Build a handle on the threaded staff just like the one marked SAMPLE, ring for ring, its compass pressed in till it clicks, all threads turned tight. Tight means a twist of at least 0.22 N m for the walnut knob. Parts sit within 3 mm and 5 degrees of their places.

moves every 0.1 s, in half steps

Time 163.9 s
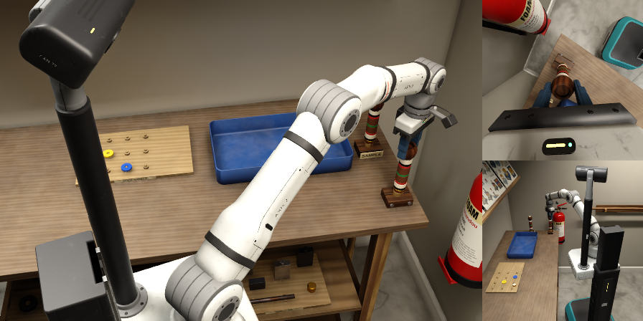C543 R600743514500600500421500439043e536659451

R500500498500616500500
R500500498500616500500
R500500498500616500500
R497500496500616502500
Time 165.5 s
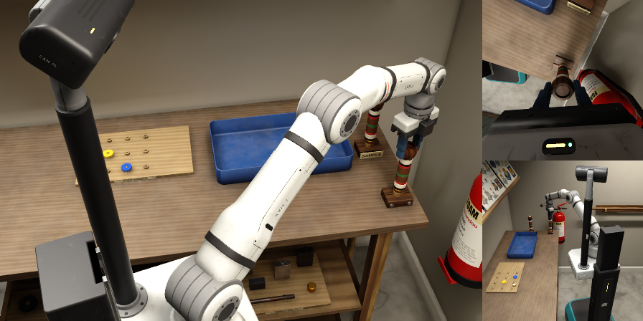C543 R600743514500600500589500545043e536660451

R500500498500616500500
R498500498500616500500
R498500498500616500500
R498500498500608500500
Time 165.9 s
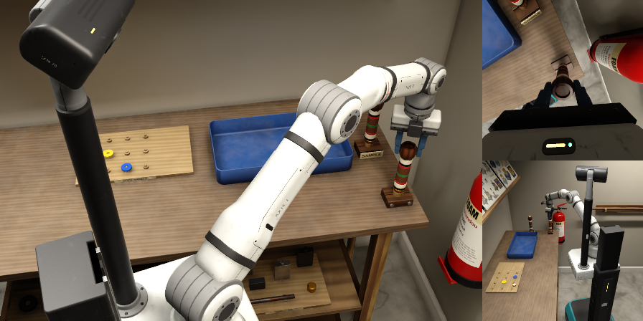C543 R601743514500600500594500465043e536660451

R498500498500570500500
R498500498500528500500
hold
hold
R498500498500498500510
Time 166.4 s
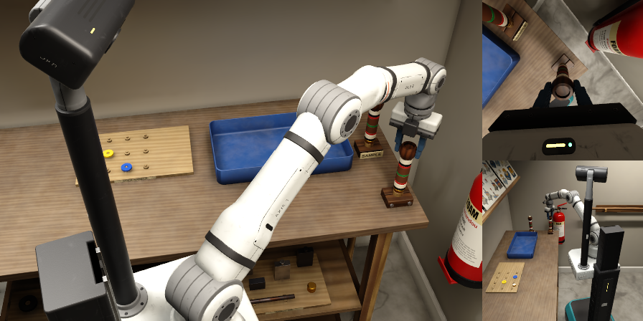C543 R601743514500600500584500445043e536660451

hold
hold
R498498500500500500500
R500498500500492500500
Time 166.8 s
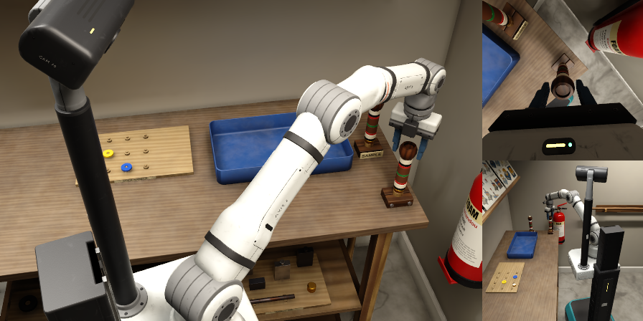C543 R600744513500600500584500446053e536659451

R500498500500454500500
R500500500500412500500
R500500500500388500500
R500500500500384500500
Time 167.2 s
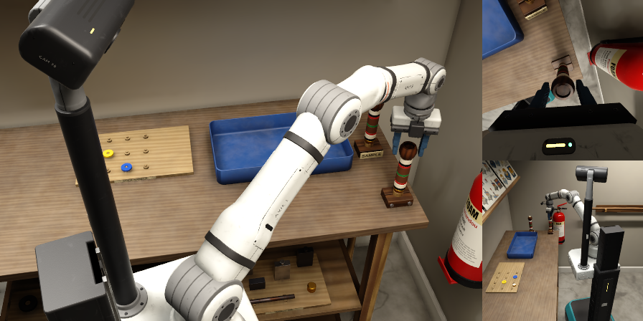C543 R600744513500600500600500495053e536660451

R500498500500384500500
R500498500500384500500
R500500500500384500500
R500500498500384500500
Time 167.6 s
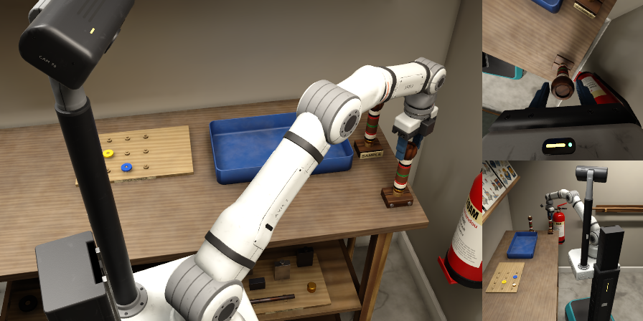C543 R600743514500600500571500571053e536660451

R498500498500384500500
R498500500500384500500
R500500500500386500500
R500500500500386500500
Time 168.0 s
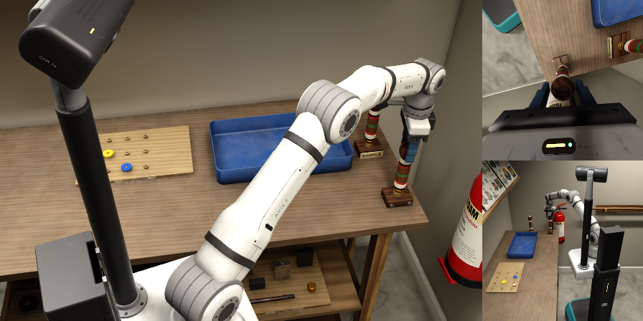C543 R600744513500600500506500600053e536659451

R500498500500384500500
R500498500500384500500
R500500500500384500500
R500500500500384500500
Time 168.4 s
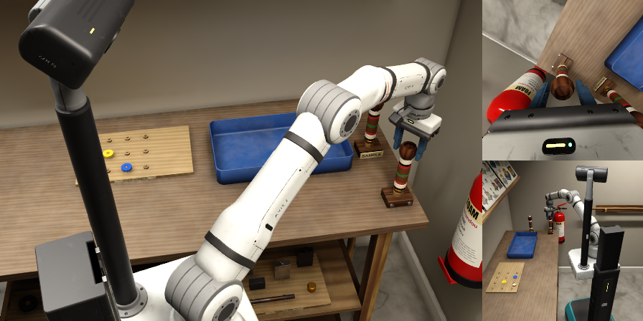C543 R600743513500600500423500564053e536660451

R500500500500384500500
R500500500500384500500
R500500498500384500500
R500498498500384500500
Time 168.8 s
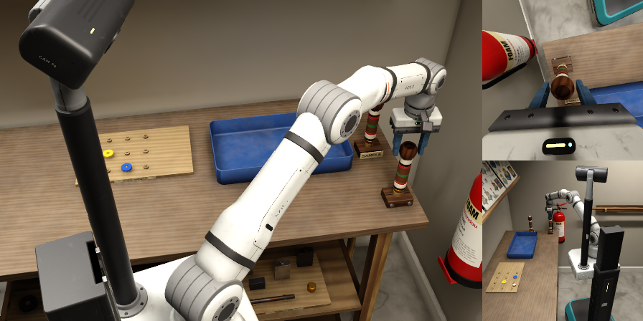C543 R600744513499600500401499486053e536660451

R498498500500384498500
R498500500500384498500
R498500500500384500500
R502498500500386500500
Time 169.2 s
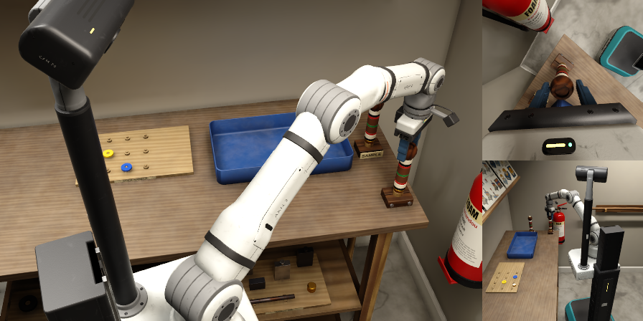C543 R600743513500600500444500417053e535659451

R502500500500386500500
R500500500500384500500
R498500500500384500500
R500498500500392500500
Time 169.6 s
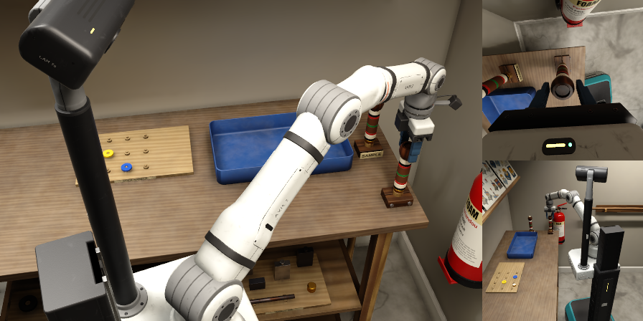C543 R600743513500600500523500403053e536660451

R500500500500430500500
R500500500
hold
R500498498500500500460
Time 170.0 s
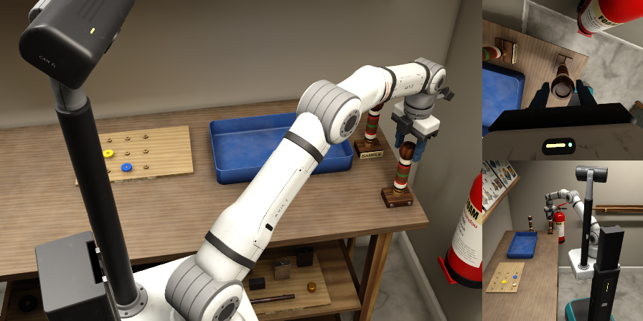C543 R600744514500600500552500414053e536660451

R500498498500500500460
R500500500500500500460
R498500500500500500460
R500500500500500500460
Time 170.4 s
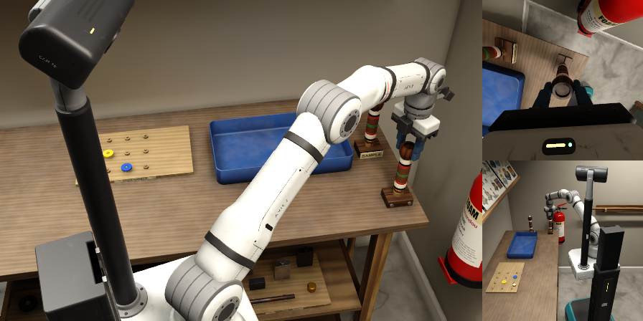C543 R600743513500600500552500415044e536660451

R500500500500500500490
R500500500500508500490
R500500500500546500490
R500500500500588500500
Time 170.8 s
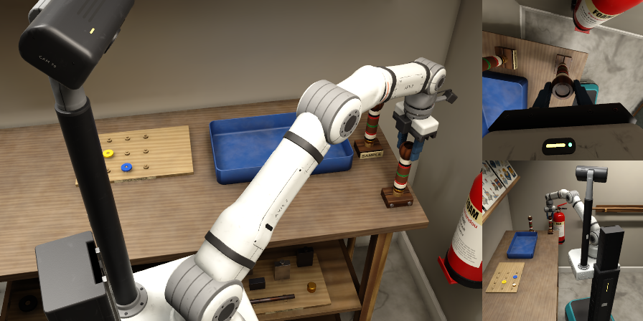C543 R600743513500600500532500405043e536660451

R500500500500612500500
R500500500500616500500
R500500500500616500500
R500500498500616500500
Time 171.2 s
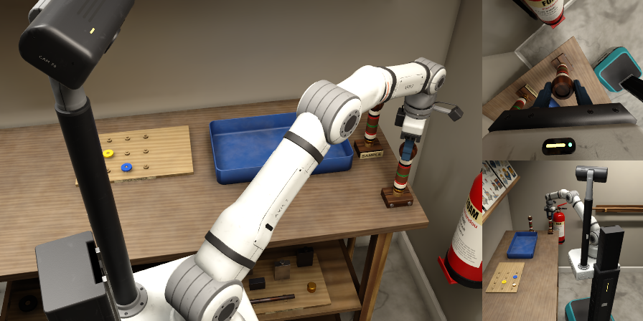C543 R600743514500600500452500412043e536660451

R500500498500616500500
R500500498500616500500
R500500498500616500500
R500500498500616500500
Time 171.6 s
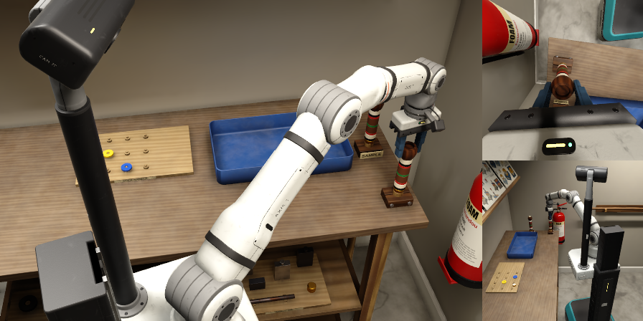C543 R600743514500600500403500476043e536660451

R500500498500616500500
R498500498500616500500
R498500498500616500500
R498500498500616500500
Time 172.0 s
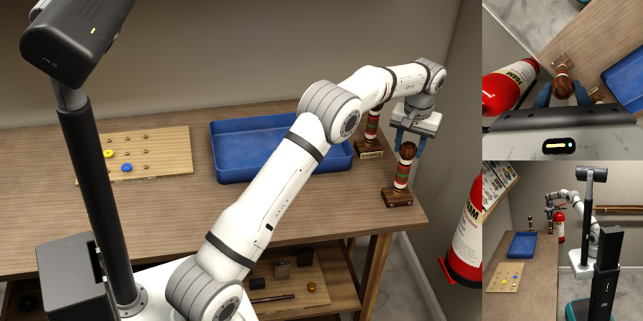C543 R601744514500600500417500556043e536660451

R498500498500616500500
R498500498500616500500
R498500498498616500500
R498500498500614502500
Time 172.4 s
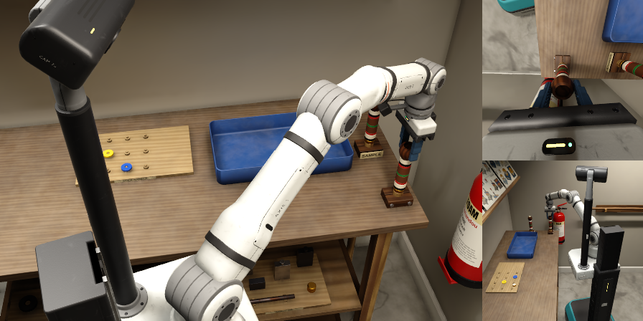C543 R601744514500600500486500599043e536660451

R498500498500614500500
R498500498500616500500
R498500498500616500500
R498500500500616502500
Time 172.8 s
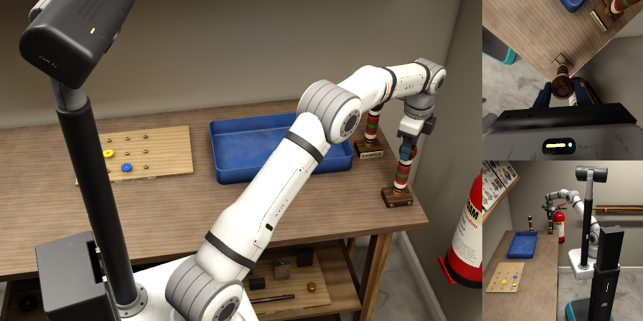C543 R601744513500600500555500584043e536659451

R498500500500616502500
R498500500500616500500
R498500500500616500500
R498500500500616500500
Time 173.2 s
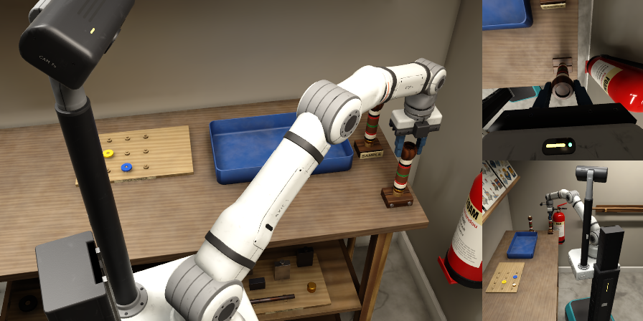C543 R600744513500600500600500505043e536660451

R498500500500616500500
R498500500500608500500
R498500500500570500500
R498500500500528500500
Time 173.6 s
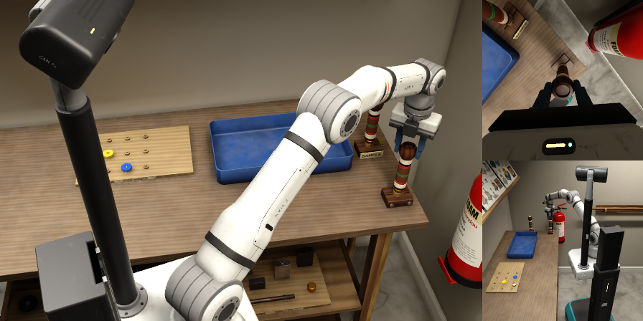C543 R600744513500600500584500446043e536659451

hold
hold
R498500500500500500510
R498500500500500500509
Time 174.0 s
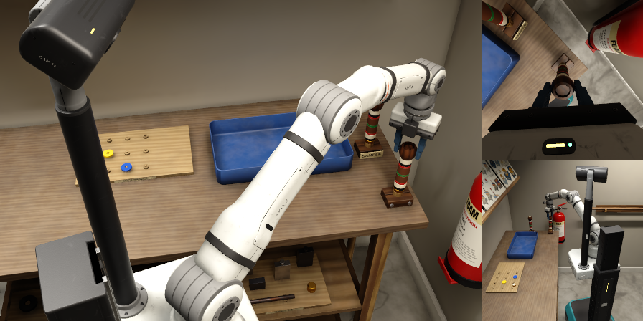C543 R600744513500600500584500445050e536659451

hold
hold
R502500500500492500500
R500500500500452500500
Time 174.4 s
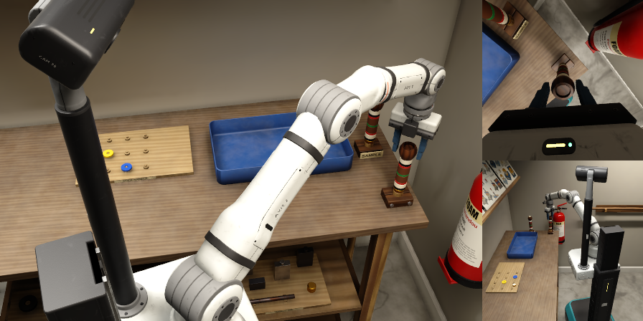C543 R600744514500600500587500450052e536660451

R500500500500410500500
R500498500500390500500
R500498500500386500500
R500500498500384500500
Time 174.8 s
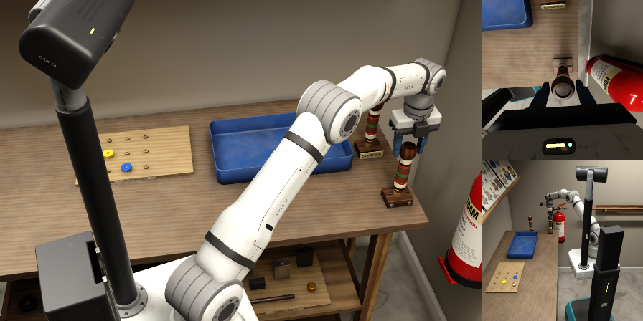C543 R600744514500600500599500515052e536660451

R500500498500384500500
R500498500500384500500
R500498500500384500500
R500500500500384500500
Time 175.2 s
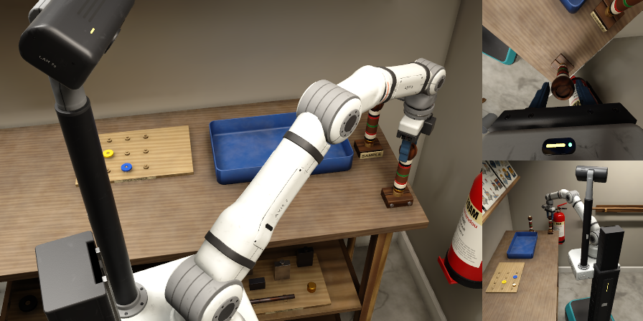C543 R600744513500600500546500589052e536659451

R500500500500384500500
R500500500500384500500
R498500500500384500500
R498500500500384500500
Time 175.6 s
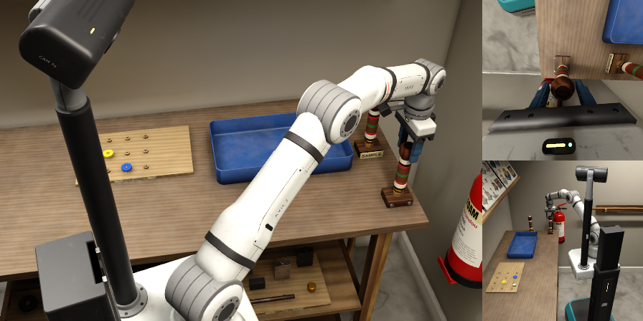C543 R600744513500600500465500594052e536660451

R500498500500384500500
R500500500500386500500
R500500498500386500500
R500500498500384500500
